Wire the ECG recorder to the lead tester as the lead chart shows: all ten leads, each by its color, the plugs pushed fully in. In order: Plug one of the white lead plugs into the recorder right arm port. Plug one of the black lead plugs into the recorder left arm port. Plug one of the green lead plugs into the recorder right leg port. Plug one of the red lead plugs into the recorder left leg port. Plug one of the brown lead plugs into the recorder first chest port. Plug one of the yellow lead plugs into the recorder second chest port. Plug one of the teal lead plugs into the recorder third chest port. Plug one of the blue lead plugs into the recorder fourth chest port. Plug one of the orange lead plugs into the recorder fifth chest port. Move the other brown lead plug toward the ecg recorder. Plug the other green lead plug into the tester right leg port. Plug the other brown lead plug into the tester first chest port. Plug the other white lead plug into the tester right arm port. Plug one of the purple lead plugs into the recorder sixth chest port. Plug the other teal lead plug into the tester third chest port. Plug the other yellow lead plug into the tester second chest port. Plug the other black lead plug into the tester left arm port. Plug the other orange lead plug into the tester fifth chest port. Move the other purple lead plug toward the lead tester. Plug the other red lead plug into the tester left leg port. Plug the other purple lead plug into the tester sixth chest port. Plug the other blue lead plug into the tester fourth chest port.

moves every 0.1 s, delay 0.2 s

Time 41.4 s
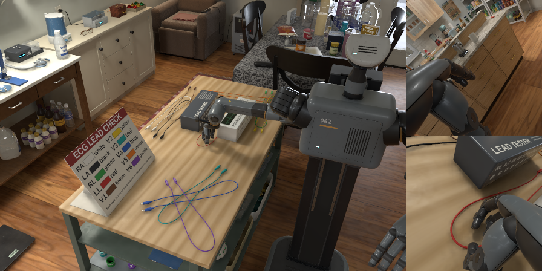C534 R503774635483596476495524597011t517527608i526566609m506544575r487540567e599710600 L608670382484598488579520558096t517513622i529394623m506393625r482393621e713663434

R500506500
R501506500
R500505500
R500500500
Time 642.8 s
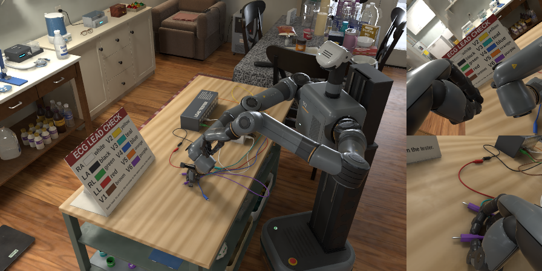C534 R484778563469595491500510599000t516534607i525554609m506544569r487541560e553704605 L508703525480598506593521469000t515458622i524448625m506449625r487449621e616681469

hold
R499493502m500501498
R498480506499500500500m500501498r500501499
R497466512
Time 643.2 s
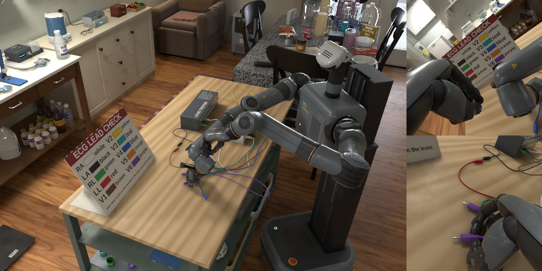C534 R484777563469595491500510599000t516534607i525554609m506544565r487542557e553704605 L508703525480598506593521469000t515458622i524448625m506449625r487449621e616681469

R497457518498501499500i499492495
R499452523497502499500t503510496i499490495
R502452526497502499500t503512494i499489493
R505458526497501499500t503514494i499487492
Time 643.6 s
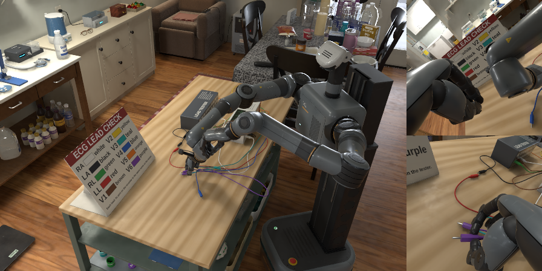C534 R483762569469594488501513599000t516534607i525554609m506545564r486542557e548694615 L508703525480598506593521469000t515458622i524448625m506449625r487449621e616681469

R507467524498501498500t504515492i499486490
R506479518499501498500t504517491i499485489
R503491508
Rt504514493i499486491
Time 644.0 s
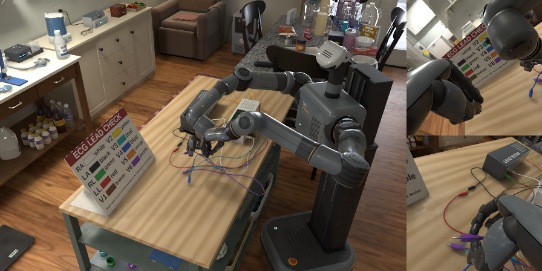C534 R485746579470594485503517599000t515534607i525554609m506545564r486542557e545681631 L508703525480598506593521468000t515458622i524448625m506449625r487449621e616681469

Rt504510496i499490494m500500499r500501499
Rt504507498i500493496
Rt504507497 B500500499
B500500492
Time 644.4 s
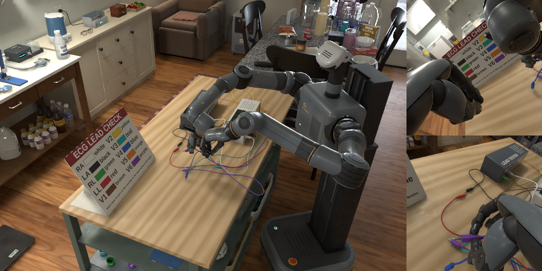C534 R486745580471594485504517599000t515534607i525554609m506545563r486543556e545680634 L508703525480598506593520469000t515458622i524448625m506449625r487449621e616681469

Rr500500501 B500500479
R499500501 B500500463
R499500503 L499500503 B500500450
B500500439
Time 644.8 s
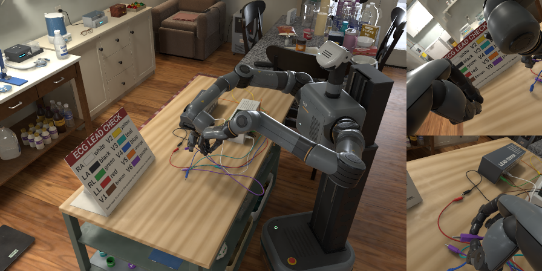C534 R486745586470594487508516598000t516534608i525554609m506545563r486543556e546680636 L505703530480598507591521465000t515458622i524448625m506449625r487449621e613681470

R500500503 B500500432
L500499501 B500500428
B500500427
L501500501 B500500429
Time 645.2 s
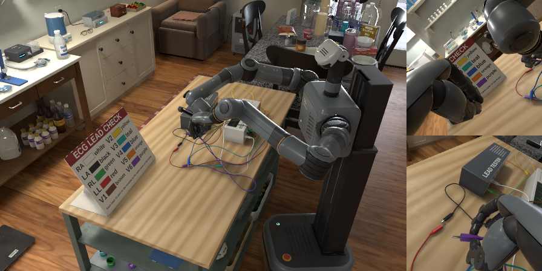C534 R487745618468594492526516595000t516534608i525554609m506545563r486543557e555680654 L496703559482598510583520449000t515458622i524448625m506449625r487449621e591681478

B500500434
B500500442
B500500454
R500499498 L500499498 B500500467
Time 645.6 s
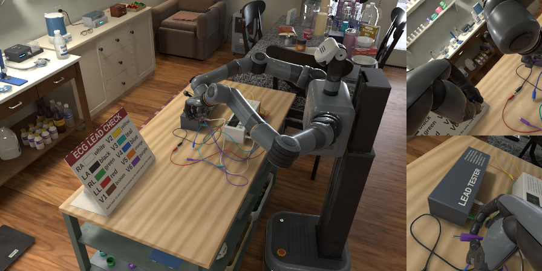C534 R495745651467594499545517588000t516534608i525554609m506545563r486543557e570680673 L492703592485598513571520432000t515458622i524448625m506449625r487449621e568681493

B500500483
R500499497 L500500497
L500500497
hold
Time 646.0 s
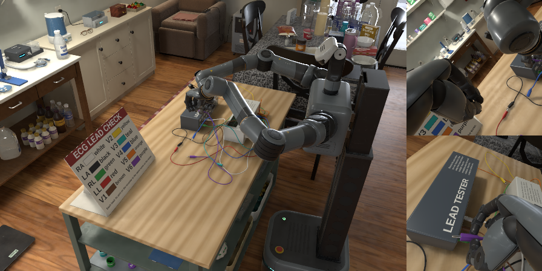C534 R501745664467594502552517584000t516534608i525554609m506545563r486543557e579680681 L492703606486598515565520426000t515458622i524448625m506449625r487449621e558681503

R500500500
hold
hold
hold
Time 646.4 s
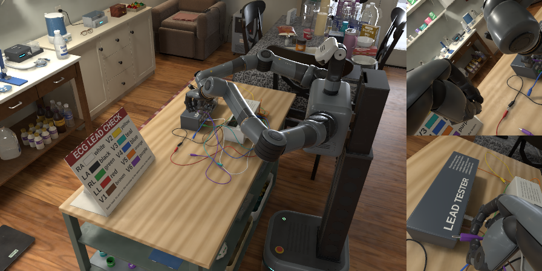C534 R501745663467594502552517584000t516534608i525554609m506545563r486543557e578680680 L492703604486598515565520427000t515458622i524448625m506449625r487449621e558681502

R510490507499501500500 L510503513500501500500
R522480515498501501500 L521507527500502500500
R535475523496501501500i499491494m500500501 L531512540499505499500
R545477527495502501500t502510495i499490493 L536515547498509499500
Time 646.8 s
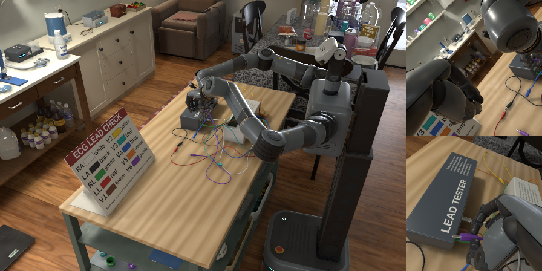C534 R503742665467594501553517583000t516534608i525554609m506545563r486543557e579679682 L495704608486598515564520426000t515458622i524448625m506449625r487449621e558681503

R551481527495503501500t502512494i499488492 L538517550497511499500e481505528
R555487526495503501500t503514494i499487491 L537518549497512498500e481504533
R558493524495502501500t504515493i499486490 L538519550497514498500e481506538
R559499523495502500500t504516492i499484489 L538519550497514498500e483506540
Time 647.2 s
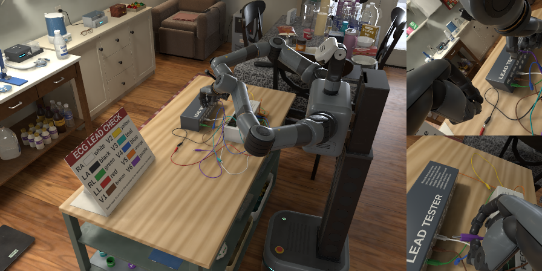C534 R523733676464593496555525580000t516534607i525554609m506545564r486543557e595671701 L510711628490599513554517418000t515458622i524448625m506449625r487449621e550683512

R559503523495503500500 L538519550497514498500
R560506523495503500500 L538520550497515498500
R560508522495502500500 L537521549497515498500
R560509522496502501500 L536522549497515499500
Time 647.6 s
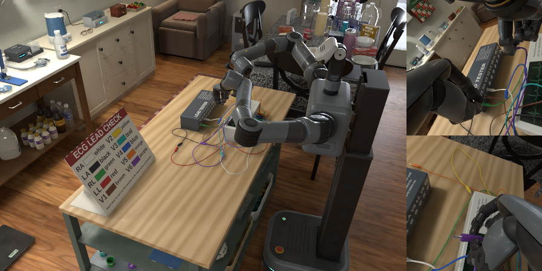C534 R548733686462592490557532576000t515534607i525554609m506545564r486543557e620669716 L527720650496599509536510407000t515458622i524448625m506449625r487449621e543686530

R560512522496502501500 L536524549497514499500e499506551
R558515521496502500500 L535525548497513499500
R555521520496502500500 L533528547497512500500
R548525518497502500500 L529530543498511500500
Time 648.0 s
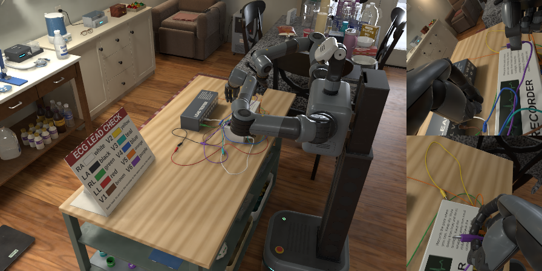C534 R574738695459590485558538572000t515534607i524553609m506545564r486543557e652672721 L542730672499600504515504401000t515458622i524448625m506449625r487449621e540689552

R535528512498501500500e542507482 L522530535499508500500
R521528507498501500500e522506489 L515526526500505500500
R509517503 L506516513
R503506501
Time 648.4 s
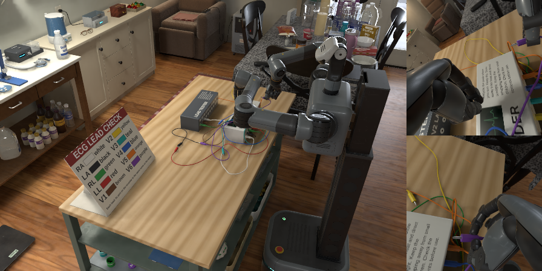C534 R592749701457589482559542569000t515534607i524553609m506545564r486543557e678675713 L554743689500600500500500400000t515458622i524448625m506449625r487449621e544694573

Rt505514493i499486489 L499500499
Rt504510496i499490493m500500499r500500499 L500499499500500500500
Rt504507497i500492494
Lt501498499
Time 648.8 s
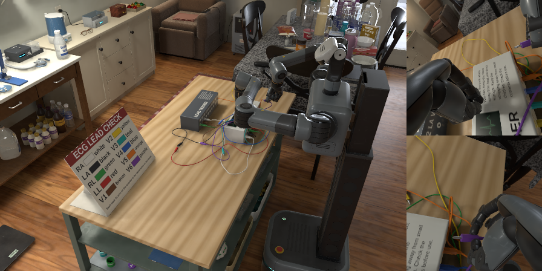C534 R593752702458589482560542568000t515534607i525553609m506545564r486543557e680676712 L555746691500600500499500400000t515458622i524448625m506449625r487449621e546697577

hold
R501500500501502500500
R507500503502511499500
R513501506504522498500
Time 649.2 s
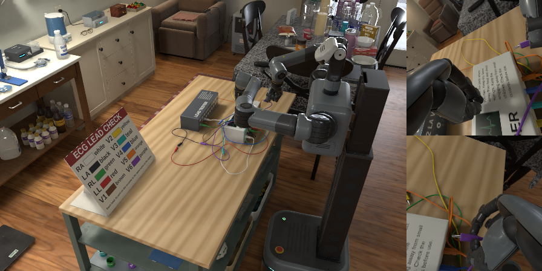C534 R593752702458589482560542568000t517534608i525554609m506545563r486543556e680676712 L555746691500600500499500400000t516458622i524448625m506449625r487449621e546697577

R515502507505528497500t502509496m500500501r500500501
R514503506505531496500t502510496i499490493
R511505505505532495500t502512495i499488492
R510507504504531494500t503514494i499487491
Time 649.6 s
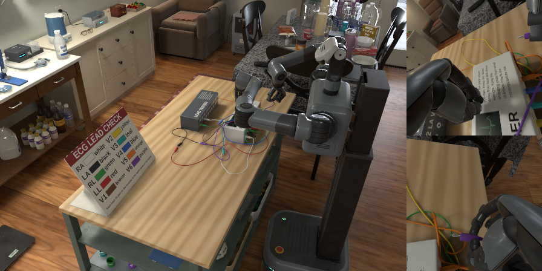C534 R599753705458591502581536546000t517534608i525554609m506545563r486543556e678675713 L555745691500600500499500400000t516458622i524448625m506449625r487449621e546697577

R509508503503531494500t503515493i499486490
R509509503503531494500t504516492i499484488
R507511503502531494500
R506513503501531494500t504516492
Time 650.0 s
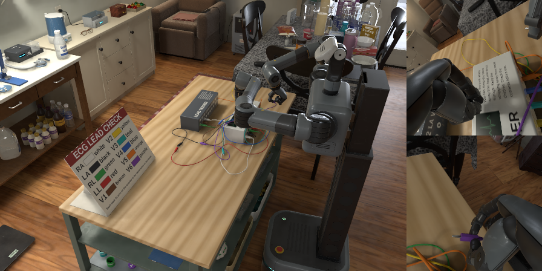C534 R604756708473593524596527505000t516534607i525554609m506545564r486543557e668675718 L555745691500600500499500400000t516458622i524448625m506449625r487449621e546697577

R505514502500531494500 Lt501499500
R504515502500531494500
R503517502499531494500
R502519502498530494500
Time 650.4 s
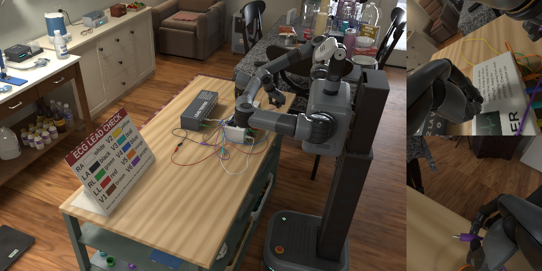C534 R607762709496594533590518460000t516534607i525554609m506545564r486543557e659677721 L555745691500600500499500400000t516458622i524448625m506449625r487449621e546697577

R501523502498521496500e486503503
R501525502499511499500
R501516501500505500500
hold
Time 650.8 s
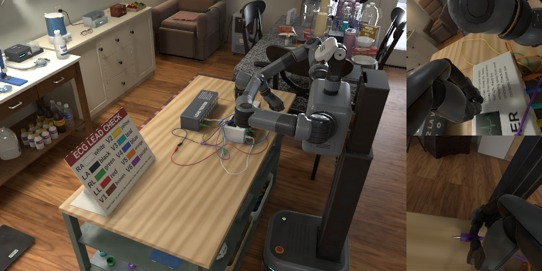C534 R608770710515594529571510431000t516534607i525554609m506545564r486543557e652679723 L555745691500600500499500400000t516459622i524448625m506449625r487449621e546697577

Rt504514493i499486489
R500500500500499501500t503510496i499490493m500500499r500500499
Rt503507498i499492495
R500502500
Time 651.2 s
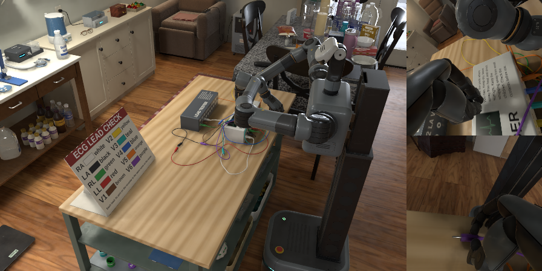C534 R609774710517594529568510427000t515534607i525554609m506545564r486543557e650680723 L555745691500600500499500400000t516459622i524448625m506449625r487449621e546697577

R500504500t503507497
R500506500
R500506500
R500505500
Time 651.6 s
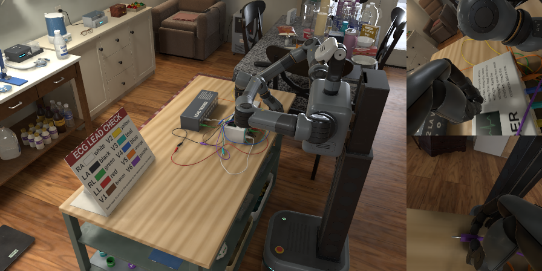C534 R608775710516594529568510428000t516533608i525554609m506545563r486543556e650680723 L555745691500600500499500400000t516459622i524448625m506449625r487449621e546697577

R500505500
R501506500
R501506500
R500500500t502508497m500500501r500500501
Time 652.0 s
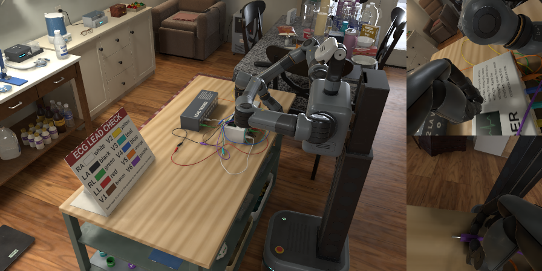C534 R608778710516594529568510428000t516533608i525554609m506545563r486543556e649681723 L555745691500600500499500400000t516459622i524448625m506449625r487449621e546697577

R500499500t502510497i499491495
Ri499491494
hold
hold
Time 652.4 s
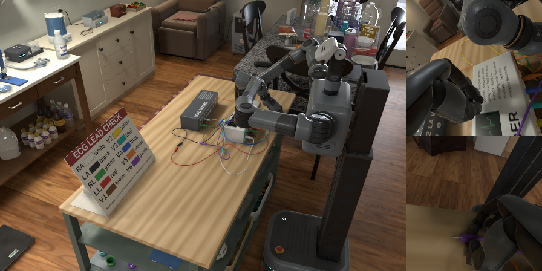C534 R608778710516594529568510428000t516533607i525554609m506545563r486543556e648681723 L555746691500600500499500400000t516459622i524448625m506449625r487449621e546697577

hold
Rt502508497i499492495
R500500500500501499500t501503499i500497498
Rt500499500i500501500
Ri500501500
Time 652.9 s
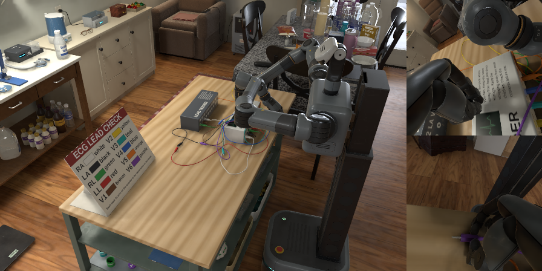C534 R608778710516594529568510428000t516533608i525554609m506545564r486543557e648681723 L555745691500600500499500400000t516459622i524448625m506449625r487449621e546697577

Rt500498500i500502500
Rt500498500i500502500
R500499500t500495500i500505500
Rt501492500i501510500m500499505r500498504
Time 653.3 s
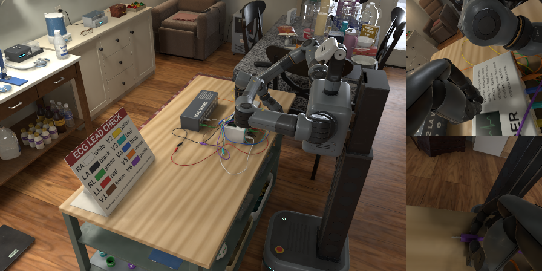C534 R608778710517594528568510427002t516532608i525555609m506545564r486543557e648681723 L555745691500600500499500400000t516459622i524448625m506449625r487449621e546697577

R500495500t501495500m500498507r500499505 Lt501498500
R500490499t501499500m500499508r500499505
R500482499t501502500i500501500m500500506r500499505
R501474500m500501504r500499504
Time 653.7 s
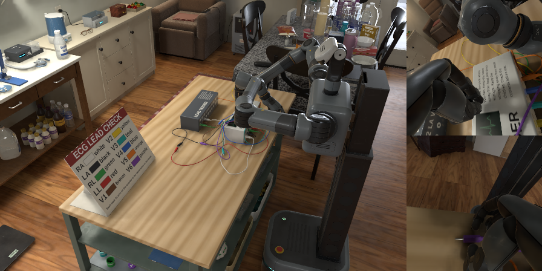C534 R608776710517594528568510427013t516525608i526565609m506543569r487542561e649681723 L555745691500600500499500400000t516458622i524448625m506449625r487449621e546697577

R500467500r500499504
R499462502
R493460508m500500501
R486461516
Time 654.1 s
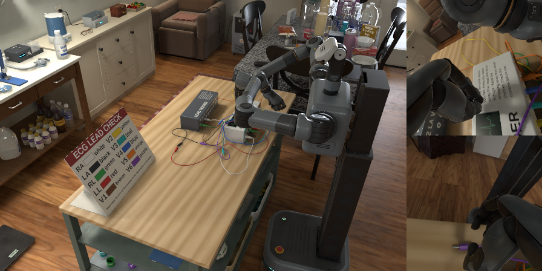C534 R608764710517594528568510427011t517527608i526565609m506544574r487541566e654678722 L555745691500600500499500400000t516458622i524448625m506449625r487449621e546697577

R480467522
R477476522
R484487514
R494496505
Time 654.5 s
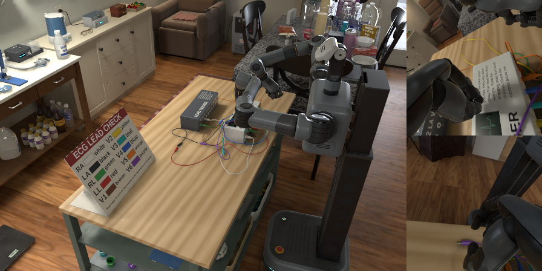C534 R602748717516595528568510427011t517527608i526565609m506544575r487541566e656676721 L555745691500600500499500400000t516458622i524448625m506449625r487449621e546697577

hold
hold
hold
hold
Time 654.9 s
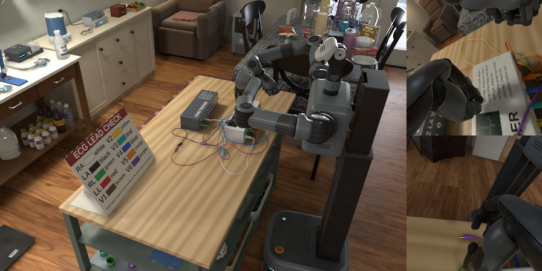C534 R599746719517594528568510427011t517527608i526565609m506544575r487541566e652676722 L555745691500600500499500400000t516458622i524448625m506449625r487449621e546697577

R497501501494499503500
R494501501488498506500 Lt501499499
R492501501486497507500
R492502501486497507500
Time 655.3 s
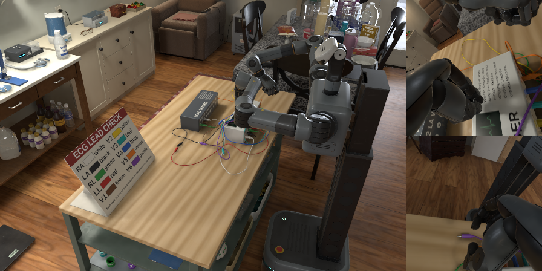C534 R598747720514596523568507427011t517527608i526565609m506544575r487541566e653676722 L555745691500600500499500400000t516458622i524448625m506449625r487449621e546697577

R492503501486496506500
R492503502486496506500
R492502502486497507500
R492502502486497507500
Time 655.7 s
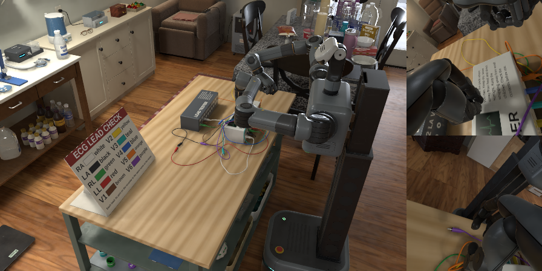C534 R594748719504600502572499431011t517527608i526565609m506544575r487541566e653677722 L555745691500600500499500400000t516459622i524448625m506449625r487449621e546697577

R492503501486497507500
R492503501486497507500
R492503501486497507500
R492503501486497506500e490502501
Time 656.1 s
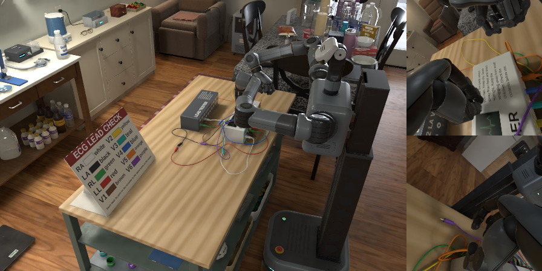C534 R590749719494598480575492435011t517527608i526565609m506544575r487541566e651679723 L555745691500600500499500400000t516459622i524448625m506449625r487449621e546697577

R492503501486497506500
R492504501487497507500
R496511500492498504500
R499517500497499501500
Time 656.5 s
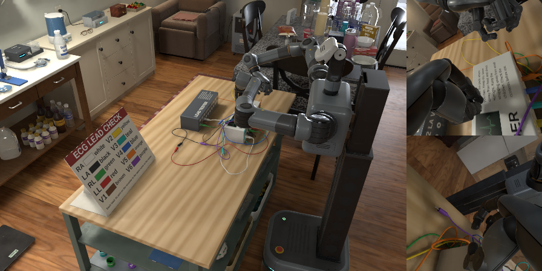C534 R586750719486590459579486441011t517527608i526565609m506544575r487541566e646680723 L555745691500600500499500400000t516459622i524448625m506449625r487449621e546697577

R500519500
R500518500
R500516500
R500513500
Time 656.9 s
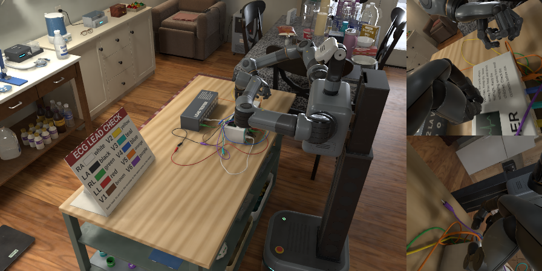C534 R585757719485588454581484443011t517527608i526565609m506544575r487541566e643683724 L555745691500600500499500400000t516459622i524448625m506449625r487449621e546697577

R501510499
R500506499
hold
R500500500
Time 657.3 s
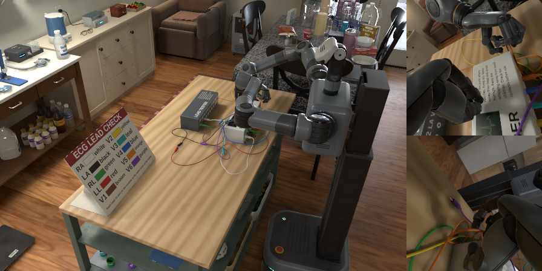C534 R585762719485588455580484443011t517527608i526565609m506544575r487541566e641685724 L555745691500600500499500400000t516459622i524448625m506449625r487449621e546697577

hold
hold
hold
hold
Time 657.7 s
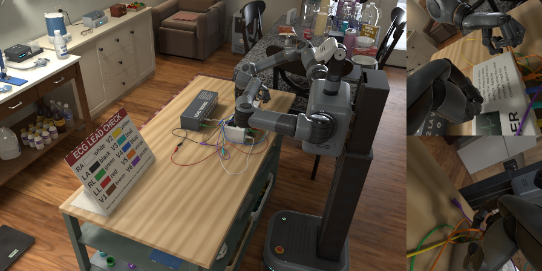C534 R585763719485588455580485443011t517527608i526565609m506544575r487541566e641685724 L555745691500600500499500400000t516459622i524448625m506449625r487449621e546697577

hold
hold
hold
Rt500505500i500495500
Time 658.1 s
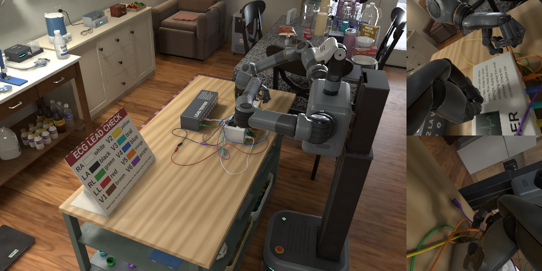C534 R585763719485588455580485443011t517527608i526565609m506544575r487541566e641685724 L555745691500600500499500400000t516459622i524448625m506449625r487449621e546697577

hold
Ri500495500
Ri500495500
Rt500501500i500495500
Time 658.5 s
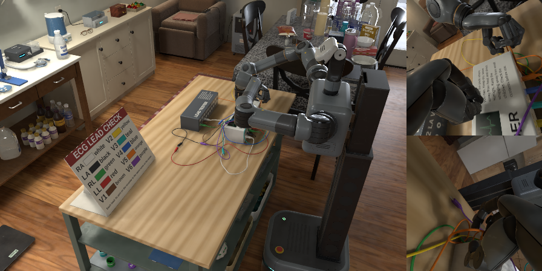C534 R585763719485588455580485443006t517530608i525562609m506544575r487541566e641685724 L555745691500600500499500400000t516459622i524448625m506449625r487449621e546697577

Rt500501500i500495500
Rt500503500i500495500 Lt501498500
Rt500504500i500495500
Rt500504500i500495499
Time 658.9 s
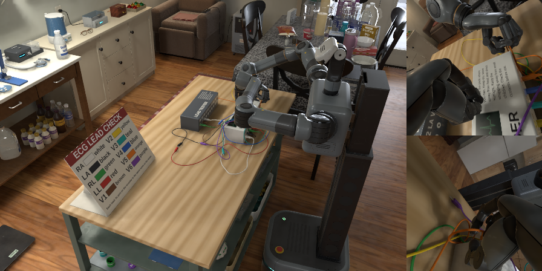C534 R585763719485588455580485443000t517533608i525555609m506544575r487541566e641685724 L555745691500600500499500400000t516459622i524448625m506449625r487449621e546697577

Rt500504500i500495499
Rt500504500i500495499
Rt500505500
Rt500505500
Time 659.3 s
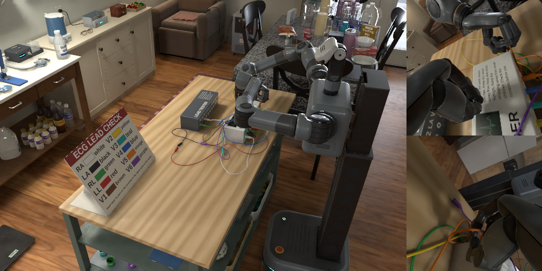C534 R585763719485588455580485443000t517537608i524549609m506544575r487541566e641685724 L555745691500600500499500400000t516458622i524448625m506449625r487449621e546697577

Rt500506499
Rt501506499
Rt501507498
Rt501505498i500498498
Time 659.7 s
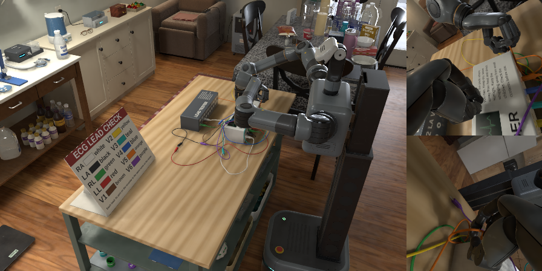C534 R585763719485588455580485443000t516539609i524549610m506544575r487541566e641685724 L555745691500600500499500400000t516458622i524448625m506449625r487449621e546697577

Rt501504497i500495497m500500499
R501500500t502507495i500492494m500500497r500500497
R503500502t502511493i499489492
R507500505m500500497r500500497
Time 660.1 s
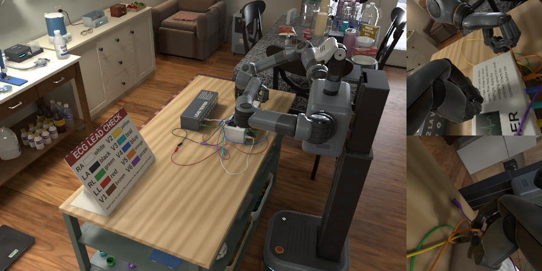C534 R585763719485588455580485443000t516540609i524550610m506544574r487541566e641685724 L555745691500600500499500400000t516458622i524448625m506449625r487449621e546697577

R511501507t503510495m500500497r500500497
R515502509m500500497r500500497
R519502511m500500497r500500497
R522503513m500500497r500500497
